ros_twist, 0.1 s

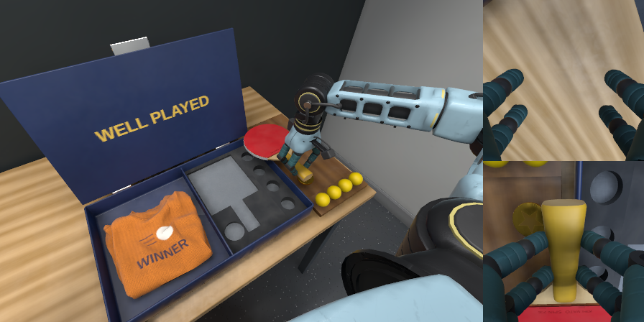R 400 -391 908, 0 -1 -100, -1 100 -1, 23, tips 18 -19 130, 19 20 131, -19 18 131, -19 -16 131. L 396 286 991, 0 0 -100, -87 50 0, 69, tips 19 43 131, 19 -42 131, -19 -43 131, -19 43 131. Base. Head -32 49. Camera 120 -42 1403, 56 -34 -75, -52 -85 0

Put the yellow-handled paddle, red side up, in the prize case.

right_twist: {linear: {x: -0.003, y: 0.138, z: -0.001}, angular: {x: 0.00, y: 0.00, z: 0.00}}
right_gripper: {position: 0.008}
right_thumb: {thumb_x: 0.000, thumb_y: 0.000, thumb_z: 0.000}
right_index: {index_x: 0.000, index_y: 0.000, index_z: 0.000}
right_middle: {middle_x: 0.000, middle_y: 0.000, middle_z: 0.000}
right_ring: {ring_x: 0.000, ring_y: 0.000, ring_z: 0.000}
left_twist: {linear: {x: 0.000, y: 0.000, z: 0.000}, angular: {x: 0.00, y: 0.00, z: 0.00}}
left_gripper: {position: 0.069}
left_thumb: {thumb_x: 0.000, thumb_y: 0.000, thumb_z: 0.000}
left_index: {index_x: 0.000, index_y: 0.000, index_z: 0.000}
left_middle: {middle_x: 0.000, middle_y: 0.000, middle_z: 0.000}
left_ring: {ring_x: 0.000, ring_y: 0.000, ring_z: 0.000}
cmd_vel: {linear: {x: 0.000, y: 0.000}, angular: {z: 0.00}}
head: {pan: 0.00, tilt: 0.00}
